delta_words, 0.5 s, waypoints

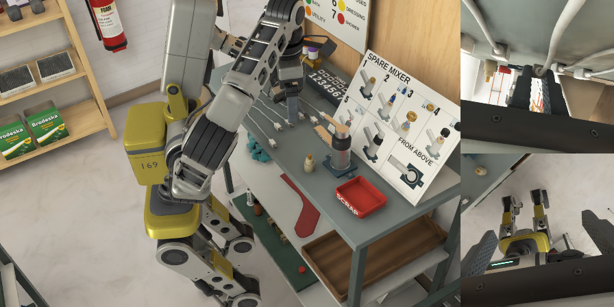R 54 625 817, 0 100 0, 5 0 -100, 110. L 122 1055 1298, 41 52 -75, 88 0 48, 15. Base. Camera 1085, -8 68 73, 99 12 0

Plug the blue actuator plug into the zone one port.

R right 0 L right 34 up 57 away 66 tipaway 26 cw 1 tipleft 14 close 15 B500500500
